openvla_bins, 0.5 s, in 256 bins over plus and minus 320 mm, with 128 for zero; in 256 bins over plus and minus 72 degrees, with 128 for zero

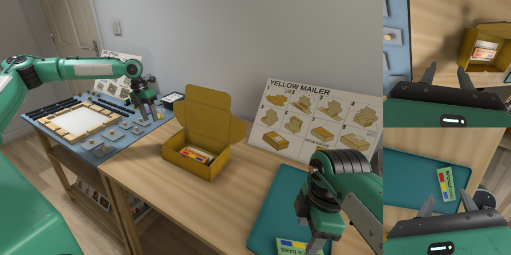R 273 253 483, 3 85 52, -19 52 -83, 60. L -173 -40 862, 24 89 38, 78 6 -62, 51. Base. Camera 562, -2 -85 -53

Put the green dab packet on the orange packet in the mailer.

129 148 140 128 128 128 140 128 128 128 128 128 128 117 128 128 128
